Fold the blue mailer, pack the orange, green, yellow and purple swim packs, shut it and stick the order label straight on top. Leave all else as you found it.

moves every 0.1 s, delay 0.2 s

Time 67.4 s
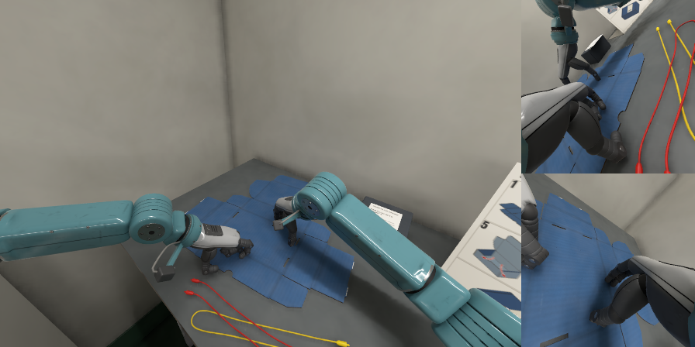C531 R521608352500600501471499596062t515509625i521585625m503586626e578583281 L485612330509599504409510459033t518487608i516421609m506457574e394555290 E508531

Rt499501500 Lt495497501
hold
Lt494496500
L502506505t494495500
L502504504t493495500
L502502503t493494500
Rm502499501 L502498503
L501496503t494494499
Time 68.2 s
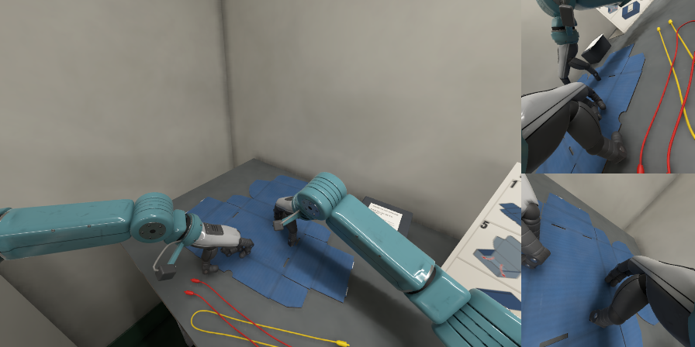C531 R521608352500600501471499596063t515508624i521585625m504586626e578583281 L485612329509600504409510459034t518488609i516421609m506457574e394555290 E508531

L501496504t494493498
Rt498502501m501500501
hold
hold
Rm501499500 Lt496493497
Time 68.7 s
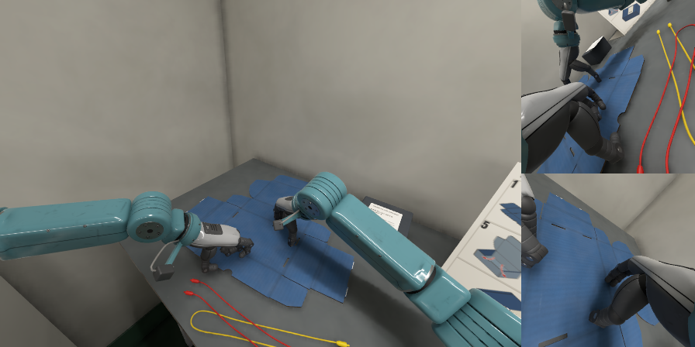C531 R521608352500600501471499596063t515508624i521585625m504586625e578583281 L485611329509599504409510459033t515487609i516421609m506457574e394554289 E508531

L501498504501501498500t497493497
L501496505503501495500
L501494505504501493500
L501493505505501491500
L501492505505500491500t497494497
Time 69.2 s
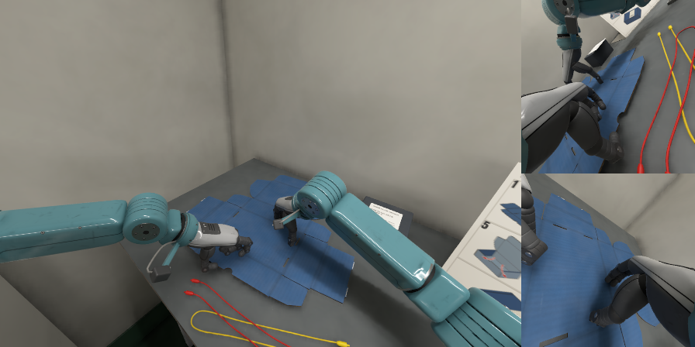C531 R521608352500600500471500596062t515508625i521585625m505586625e578583281 L485610329514599506410515459032t515486609i516421609m506457574e393555288 E508531

Rt499501500m501499501 L502490506505500491500t498494497
L503488507504500490500t498494497
L503486507505500489500
L504488507504499492500
Rm500500501 L504494506502500496500
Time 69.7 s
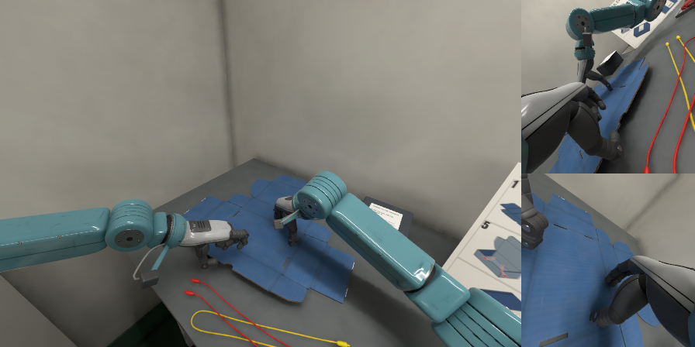C531 R521608352500600500471500596062t515508624i521585625m505586625e578583281 L485605330529595513414532460031t516485608i516421609m506457574e388556283 E508531

hold
Lt498498499
hold
L502498504t498499500
L504493509501499498500t499500500
L506488516501497497500
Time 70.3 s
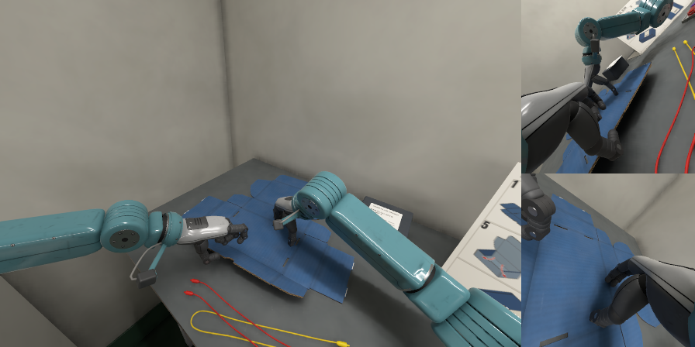C531 R520608352500600500471500596062t515508624i521585625m504586625e578583281 L486602331534593516416538461029t515483607i516421609m506457574e386556282 E508531

Rt500500501 L508487521501496498500t498499500
L510489523501496499500
L511493524501494499500t496499500
Rt500499500m500499502 L511497524501493499500
L511502524500492500500
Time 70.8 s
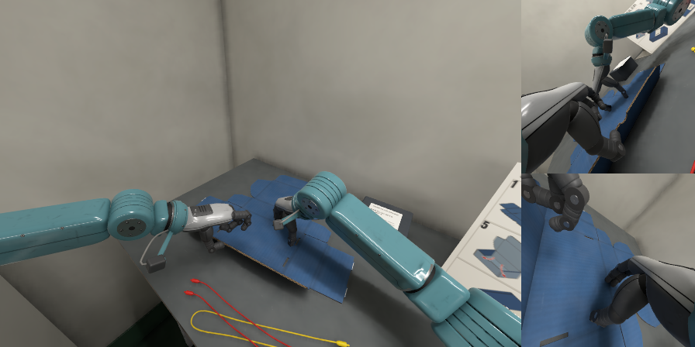C531 R520608352500600500471500596062t515509625i521585625m504586625e578583281 L489597337536591519419541457031t517485608i516421609m506457574e389556285 E508531

L510506524500491501500t497500500
Rm501500501 L508510523500491501500
L506512522499491501500t497501501e513508509
Rt501500500 L505512519498491502500
L504511516498492503500t498501501
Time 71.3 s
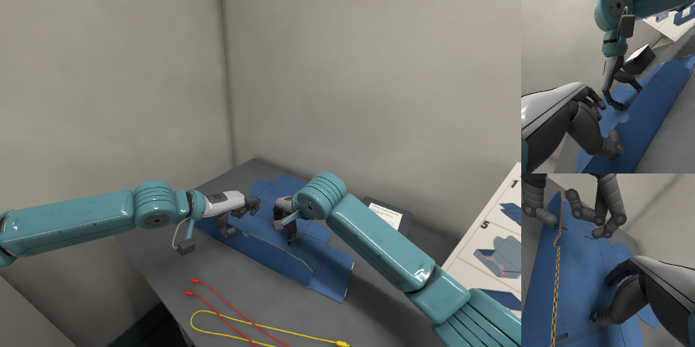C531 R520608352499600501470499596062t515508624i521585625m504585626e578583281 L494597348533592524426540446030t515484607i516421609m506457574e396560290 E508531

L502508511499495502500t498501501
hold
Lt499501501
Rt500500501 L500503503
Rm500501501
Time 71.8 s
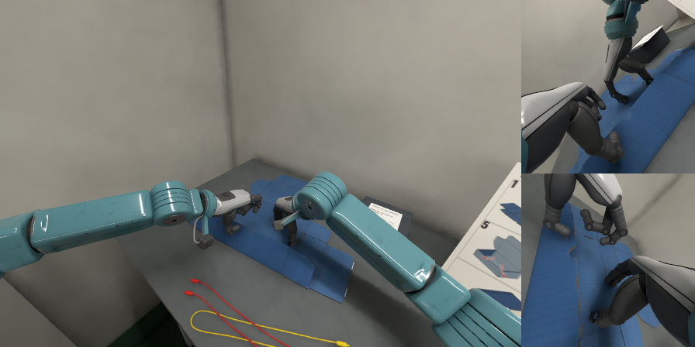C531 R520608352500600501471499596062t515508624i521585625m504585625e578583281 L495600353527593525431537437032t514485608i516421609m506457574e401562294 E508531

L496503498498496500500t499500501
L488501490495489500500
L481501485494485500500t500501501
L477503485494483500500
L472506490494484500500t501500500
L467508498495486500500
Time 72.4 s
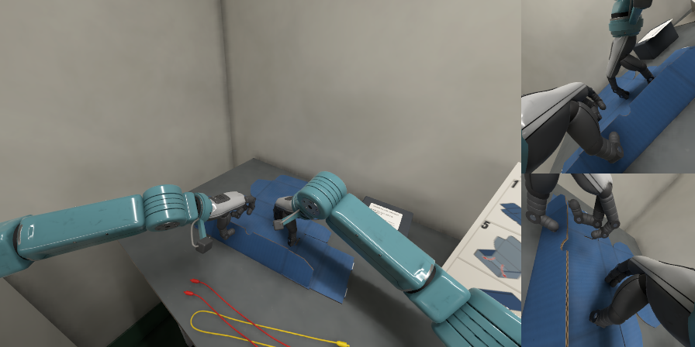C531 R520608352500600501470499596062t515508624i521585625m504585625e578583281 L491600349524594523440533427032t514486609i516421609m506457574e398563291 E508531

L463508507496487499500
L459507516497488499500t501500499e483493485
L459505523498489499500
L463503528498489499500
L473502530499489499500
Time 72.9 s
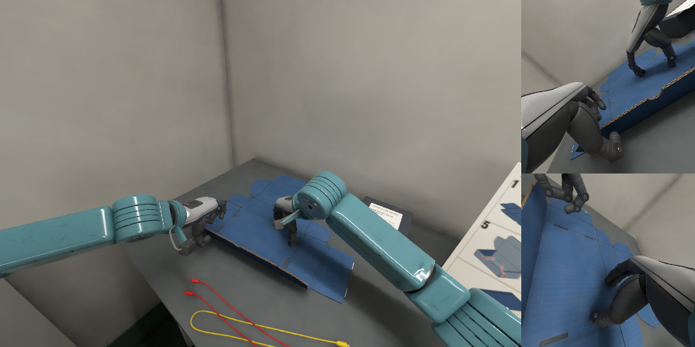C531 R520608352500600501470499596062t515508624i521585625m504585625e578583281 L472603349519596522461527412032t515486609i516421609m506457574e389563283 E508531

L485500530500488499500
L499498528500487500500
L511497525499487500500t500499500
Rm500502502 L521497520498488500500
L527497513498490501500
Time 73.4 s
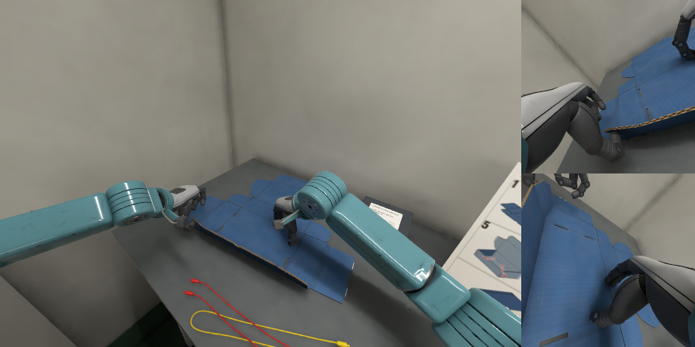C531 R520608352500600501470499596062t515508624i521585625m504585625e578583281 L461603363516596524481527405032t516486608i516421609m506457574e390562284 E508531

Rt501500501 L529499504496493501500e528500521
L529501497495496500500e524498517
Rm500502501 L527503490493498500500
L524505483492499501500
L519506479492500501500
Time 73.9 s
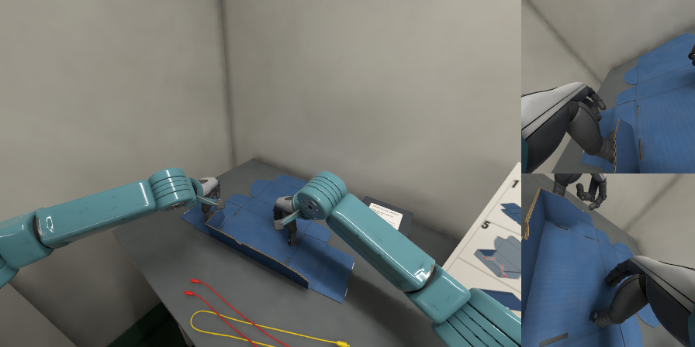C531 R520608352500600501470499596062t515508625i521585625m504585626e578583281 L473601367512597520496521402031t514485608i516421609m506457574e404564295 E508531

L514507477492500500500t502501500
Rt501499500m500502501 L509500482494500500500
L505486493
Rm500503501 L502475501
L501472503499500500500t500501500
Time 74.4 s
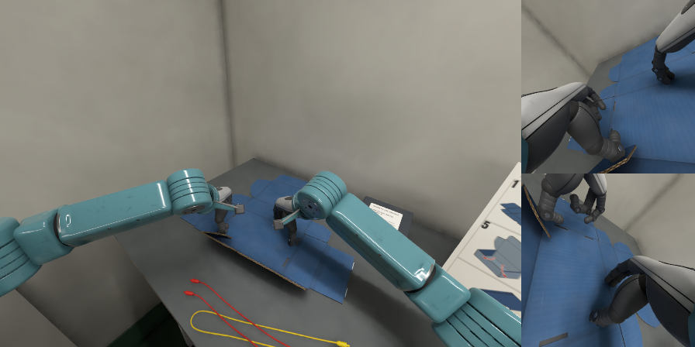C531 R520608352500600500470499596062t515508625i521585625m504585625e578583281 L482603357512599509497509400031t516485608i516421609m506457574e409564298 E508531

L501478503t499500500e502486504
L501490503t499500500
hold
hold
Rt502499500
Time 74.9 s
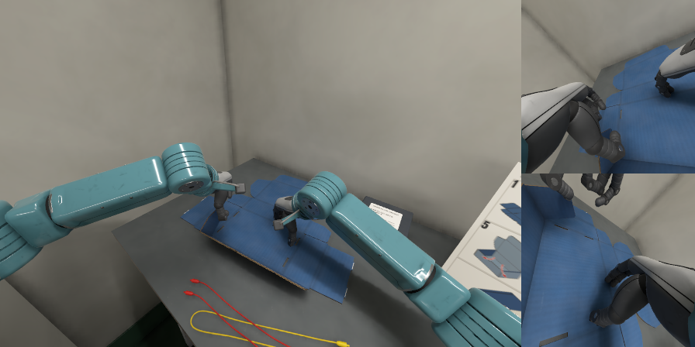C531 R520608352500600501470499595062t515508624i521585625m504585625e578583281 L483591356512599507497508400032t516485608i516421609m506457574e410558300 E508531

hold
hold
hold
Rt502499501 L481502514497494502500t500498499
L463502526494487504500t500495499i501505499m500500499
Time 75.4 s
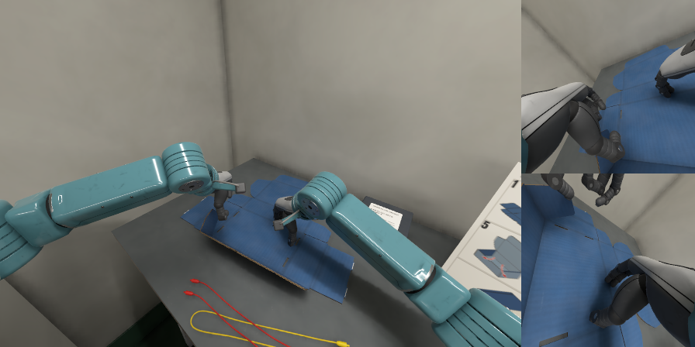C531 R520608352500600501470499595062t515508624i521585625m504585625e578583281 L483591356511599507497508400032t516485608i516421609m506457574e410558299 E508531

L455505531493484504500t500498499i500502499m500500501
L458509530494484504500t500498500i500503499m500499500
L460515529494484503500t500499499m500500501
L465521527495484503500e506500503
L471528523496486503500e507503503
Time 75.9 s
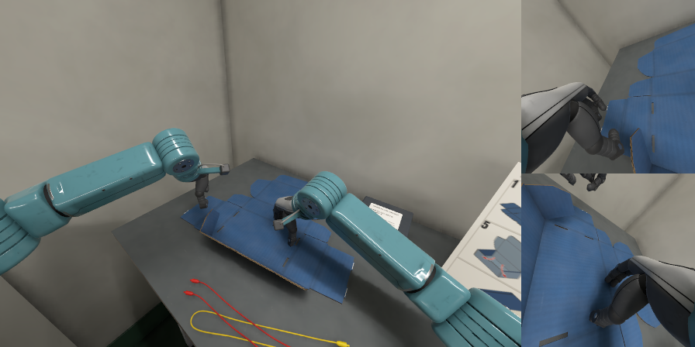C531 R520608352500600501470499595062t515508624i521585625m504585625e578583281 L464593368505600499520498402027t516482607i516424608m506456574e409557299 E508531

L478532518497489502500
L485536512498493501500
L492535508499496501500
L496523504
Rm500503502 L499510502
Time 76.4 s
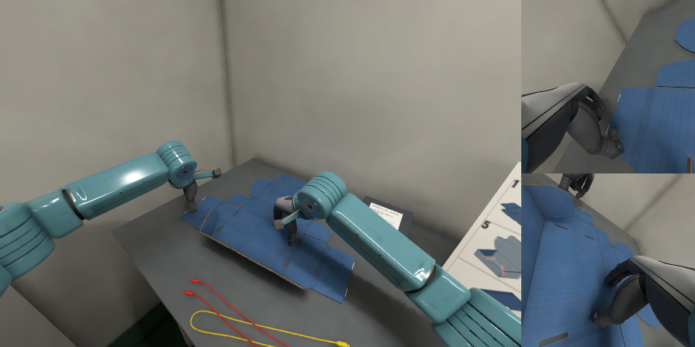C531 R520608351500600501470499595062t515508624i521585625m504585625e578583281 L451608376503600493539493408025t516481606i516425608m506457575e412560300 E508531

hold
hold
hold
Rm500504501 L501504502
L501507502
L502508502
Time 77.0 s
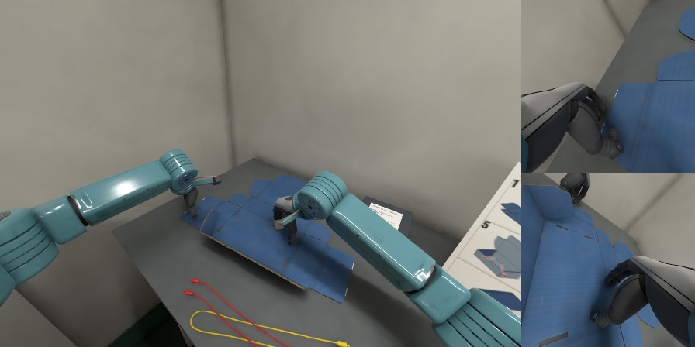C531 R520608352500600501470499595062t515508624i521585625m504585625e578583281 L451611377502600494540493408025t516481606i516425608m506457575e413562300 E508531

L501507501500499499500
L502506501
L503506500499500500500
L505505499i500500501
L507505497
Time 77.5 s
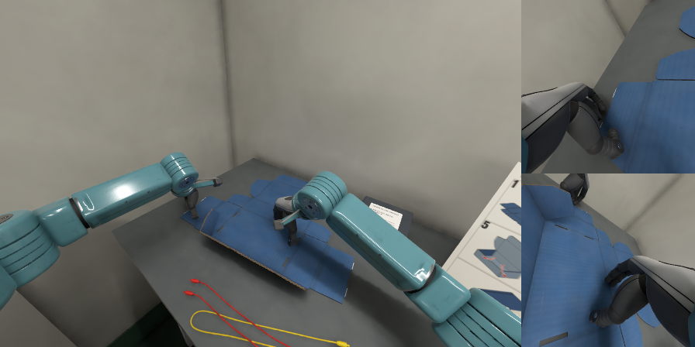C531 R520608352500600501470499595062t515509624i521585625m504586625e578583281 L451613377503600494541494409025t516481606i516425607m506457575e413563300 E508531

L507505497
L505505498
Li500501501
Rt502498501 L504506500
hold
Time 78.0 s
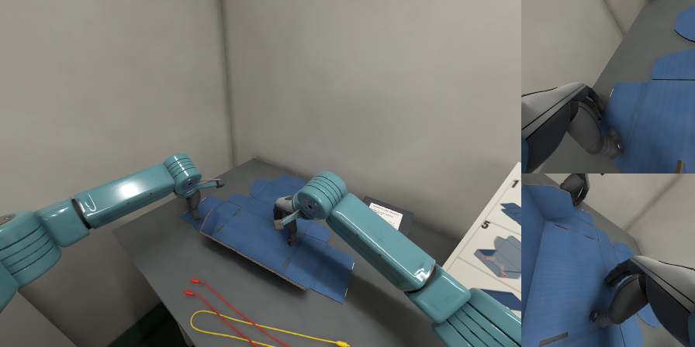C531 R520608352500600501470499595062t515508624i521585625m504586625e578583281 L453613376503600495541494409026t516481606i516423607m506457575e414564300 E508531

Li500503501
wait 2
L504503500497502499500i500504501
Rt502497500 L504501500496502498500
L504498501494501498500
L504495501493501498500i501505499
L504492501492501496500i501506499
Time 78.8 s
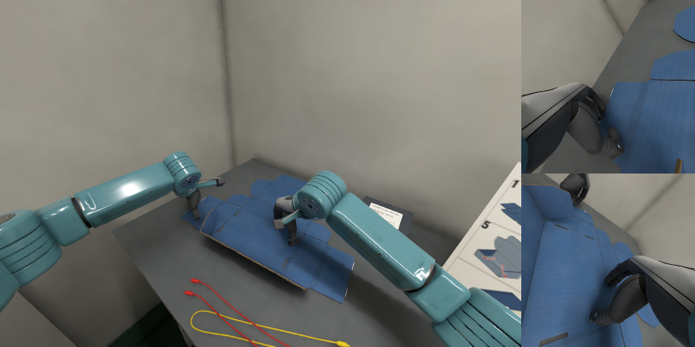C531 R520608352500600500470500595062t515509625i521585625m504586625e578583281 L453612376503600493540492409027t516481606i516422608m506457575e414563300 E508531

L505489500491501495500i501507498
L507486500489501495500
L510484498488501495500i501508497
L515482496489502495500i501509497
Rm499505502 L519483493491502496500i502510497
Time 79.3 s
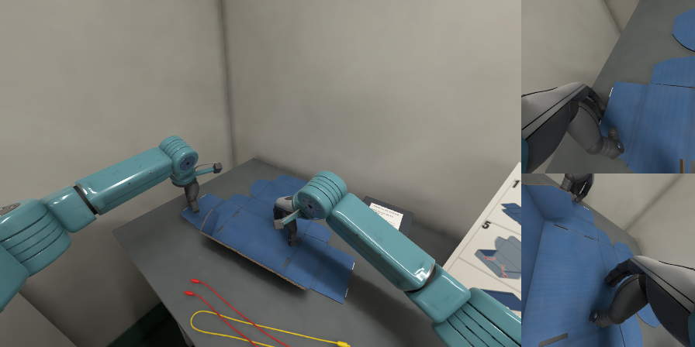C531 R520608351500600500470500595062t515508624i521585625m504585625e578583281 L454607375510597478540476411027t516481606i516421609m506457575e418559303 E508531

L524484490493502497500
L524486491i501508498
Rt503498500 L518489502501501500500i501505500
L510490517506500502500i500502500
L511496527510500505500i500500501
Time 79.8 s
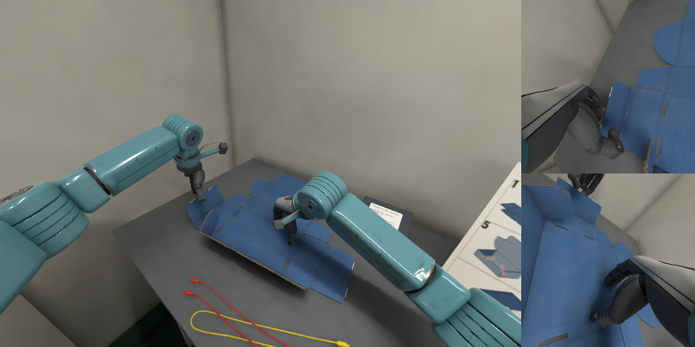C531 R520608352500600501470499595062t515508624i521585625m504585625e578583281 L462597371515593466537463415023t516481606i517430606m506457575e425554306 E508531

Rm500505501 L516503529512501506500i500498501
L521512528513501506500i500497501
L523519525512500505500i500497500
Rm500505502 L524526519509500504500i499497500
L523531512506500503500
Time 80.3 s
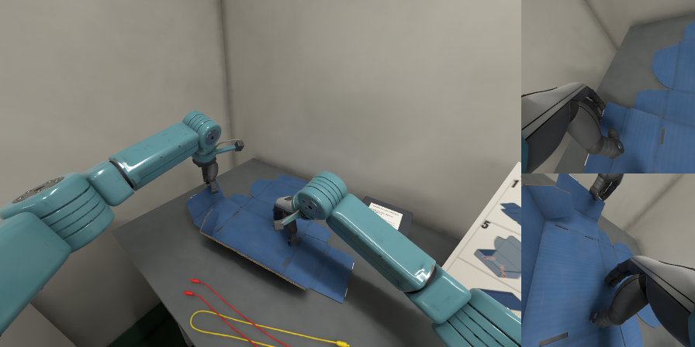C531 R520608351500600501470499595062t515508624i521585625m504585625e578583281 L469596382508598482539481410024t516481606i517428607m506457575e435552308 E508531

Rt503498501 L517533506504500502500e517511498
Rm500506502 L512531503i500499500
Rt503499501 L507521502
Rm500506501
L500503502
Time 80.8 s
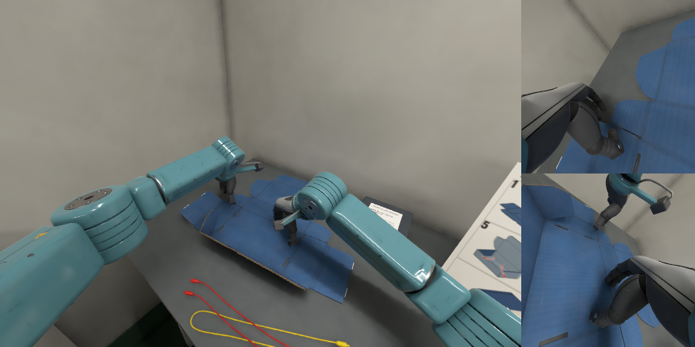C531 R520608352500600501470499595062t515508624i521585625m504585625e578583281 L478610388503600492540492409025t516481606i516425607m506457575e447558308 E508531

hold
hold
hold
Rm499506501
L500503502
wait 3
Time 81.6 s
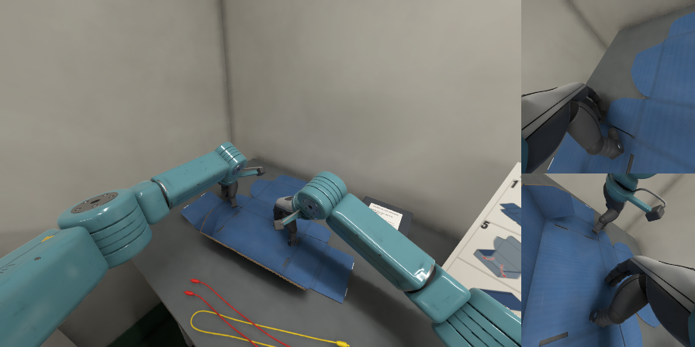C531 R520608352500600500470499595062t515509624i521585625m504586625e578583281 L479612388503600492540492409025t516481606i516425607m506457575e448559307 E508531

Rt502498500 L500503502500500500500
L498504503501500500500
Rm499505502 L497505503
L498505503
Rt503498501 L501505502
L503505500
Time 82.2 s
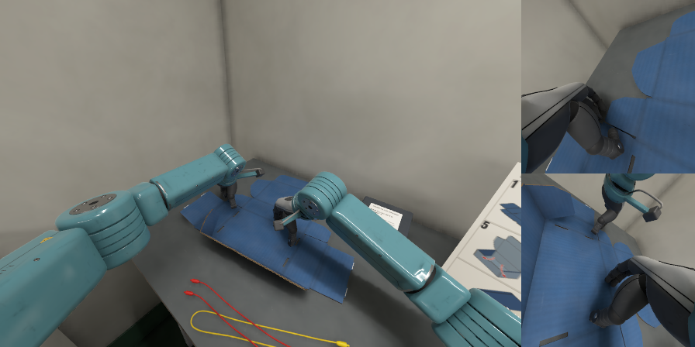C531 R520608352500600501470499595062t515508624i521585625m504586625e578583281 L478613388503600494540493408025t516481606i516425607m506457575e447560307 E508531

L504504499i500499501
Rm500506501 L505504498
L505505499
L504505499
hold
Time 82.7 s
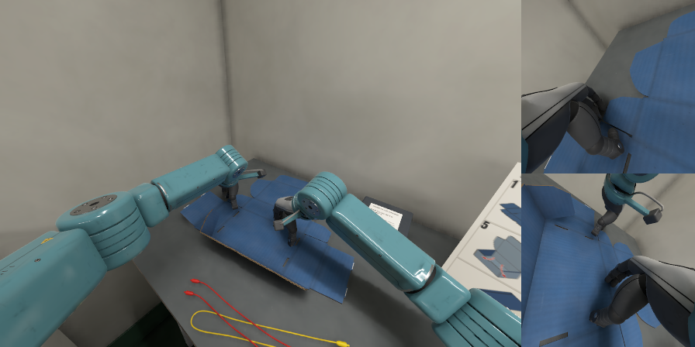C531 R520608352500600501470499595062t515509624i521585625m504586625e578583281 L480613388503600494540493408025t516481606i516425607m506457575e447560307 E508531

Li500501502
L502505501
hold
Rt503497500
L502505500
L502503500
Rm500505502 L502501500497500499500
L501498501
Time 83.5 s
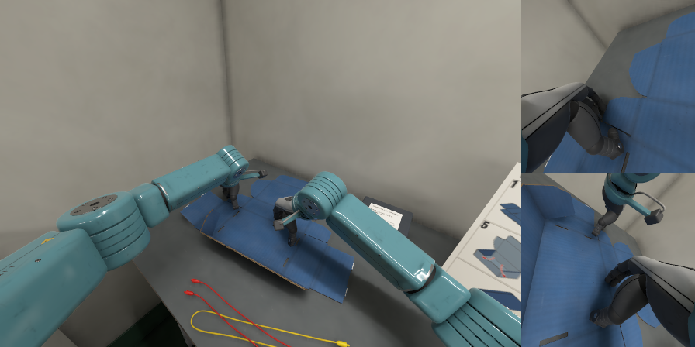C531 R520608352500600501470499595062t515508624i521585625m504586625e578583281 L480613387503600495540494409026t516481606i516424608m506457575e447560307 E508531

L501497501497501499500i500502500
Rt503498501 Li500503499
hold
hold
L502495501496500498500i500504498
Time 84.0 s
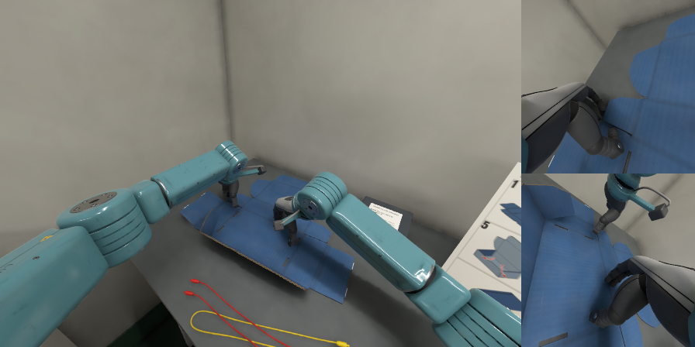C531 R520608352500600501470499595063t515508624i521585625m504585625e578583281 L480611387504600491539490409026t516481606i516423609m506457575e448559307 E508531

L504487500493500497500i501504498
Rm500506501 L508482498493500497500
L513482495495500498500i501504498
L518482492498501499500
L522485489502502501500i501506498
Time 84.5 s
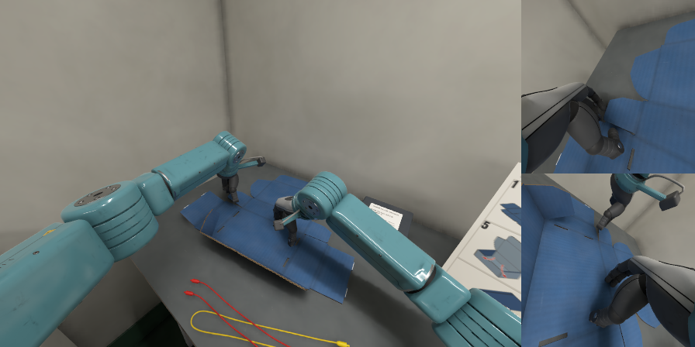C531 R520608352500600501470499595062t515508624i521585625m504585625e578583281 L481606386507599484539483410026t516481606i516423608m506457575e451555308 E508531

Rt503498500 L525491487505503502500
L524498486506505501500
L520504487505509499500i500502502
Rm499506502 L515508490504512498500
Rt503498501 L510510492503514496500i499499503
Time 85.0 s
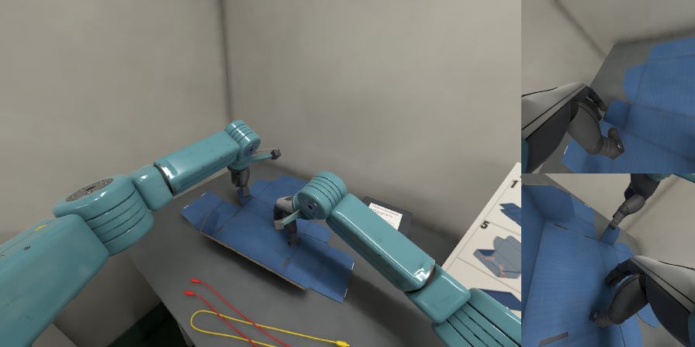C531 R520608352500600501470499595062t515509624i521585625m504586625e578583281 L491597381506599490536489408024t516481606i517428605m506457575e448554308 E508531

L507511494501516495500i499497504e478508498
L505512495499518494500i499495504e479507498
L505510497499519494500i499496502
L504509497498518494500i499497501
L503509498497518494500
